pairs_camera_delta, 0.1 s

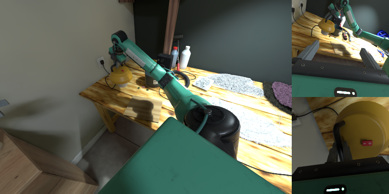R -219 -233 721, -34 45 83, 75 66 -5, 13. L -462 36 307, 65 -43 63, 75 23 -62, 110. Camera 1346, 0 -71 -70

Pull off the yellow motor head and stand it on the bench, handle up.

R: position x=-42 y=+34 z=-1 rotation rx=-0.6 ry=-3.2 rz=-3.2 grip=-13 | L: position x=+0 y=+0 z=+0 rotation rx=+0.1 ry=+0.0 rz=+0.0
